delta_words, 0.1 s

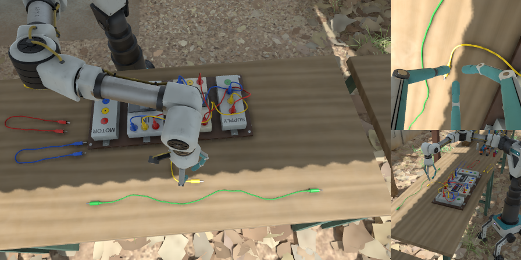R -39 803 253, 0 100 0, 20 0 98, 25, tips 0 -19 199, 16 10 200, -17 9 200. Base. Camera 876, -2 90 44, 100 2 0

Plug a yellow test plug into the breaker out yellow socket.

R left 7 down 16 near 24 ccw 17 open 1t500500500i500499500m501501500 B500500500
